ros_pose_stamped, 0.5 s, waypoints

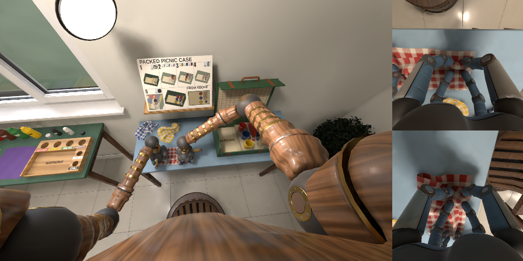R 474 22 19, 0 0 -100, -69 72 0, 36, tips 0 -27 179, 28 0 179, 0 28 178, -27 0 179. L 500 210 19, 0 0 -100, -69 72 0, 36, tips 0 28 179, 28 0 179, 0 -28 179, -28 0 179. Base. Camera 105 -8 1005, 53 -7 -84, -13 -99 0
right_pose: {position: {x: 0.4741, y: 0.0225, z: 0.0191}, orientation: {x: -0.374, y: 0.927, z: 0.001, w: 0.001}}
right_gripper: {position: 0.0357}
right_thumb: {thumb_x: 0.0000, thumb_y: -0.0274, thumb_z: 0.1787}
right_index: {index_x: 0.0278, index_y: -0.0004, index_z: 0.1786}
right_middle: {middle_x: 0.0004, middle_y: 0.0279, middle_z: 0.1784}
right_ring: {ring_x: -0.0273, ring_y: -0.0002, ring_z: 0.1785}
left_pose: {position: {x: 0.5000, y: 0.2098, z: 0.0195}, orientation: {x: -0.372, y: 0.928, z: 0.001, w: 0.000}}
left_gripper: {position: 0.0358}
left_thumb: {thumb_x: 0.0000, thumb_y: 0.0275, thumb_z: 0.1790}
left_index: {index_x: 0.0279, index_y: 0.0001, index_z: 0.1790}
left_middle: {middle_x: -0.0001, middle_y: -0.0279, middle_z: 0.1791}
left_ring: {ring_x: -0.0278, ring_y: -0.0002, ring_z: 0.1788}
base: {forward: 0.0000, left: 0.0000, turn_left: 0.000}

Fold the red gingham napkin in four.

right_pose: {position: {x: 0.4738, y: 0.0222, z: 0.0166}, orientation: {x: -0.374, y: 0.927, z: 0.001, w: 0.000}}
right_gripper: {position: 0.0000}
right_thumb: {thumb_x: 0.0000, thumb_y: -0.0130, thumb_z: 0.1715}
right_index: {index_x: 0.0073, index_y: -0.0003, index_z: 0.1685}
right_middle: {middle_x: 0.0004, middle_y: 0.0076, middle_z: 0.1683}
right_ring: {ring_x: -0.0066, ring_y: -0.0003, ring_z: 0.1683}
left_pose: {position: {x: 0.5003, y: 0.2100, z: 0.0155}, orientation: {x: -0.372, y: 0.928, z: 0.001, w: 0.000}}
left_gripper: {position: 0.0067}
left_thumb: {thumb_x: 0.0000, thumb_y: 0.0162, thumb_z: 0.1738}
left_index: {index_x: 0.0118, index_y: 0.0001, index_z: 0.1714}
left_middle: {middle_x: -0.0002, middle_y: -0.0112, middle_z: 0.1713}
left_ring: {ring_x: -0.0120, ring_y: -0.0001, ring_z: 0.1715}
base: {forward: -0.0001, left: 0.0001, turn_left: 0.000}
